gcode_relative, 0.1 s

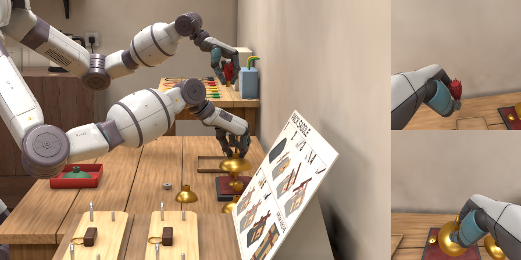R 828 -192 126, 17 37 -92, 91 -41 0, 6, tips 23 40 153, 24 76 155, 9 56 78. L 859 142 304, 4 -40 -91, -100 -9 -1, 0, tips 22 -45 152, 24 -74 154, 9 -56 78. Base. Camera 492 -1942 590, 12 97 -22, 99 -12 0

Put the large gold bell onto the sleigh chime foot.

T1 G91 G1 X-0.1 Y0.0 Z-11.4 A0.5 B0.0 C0.1 S0.0
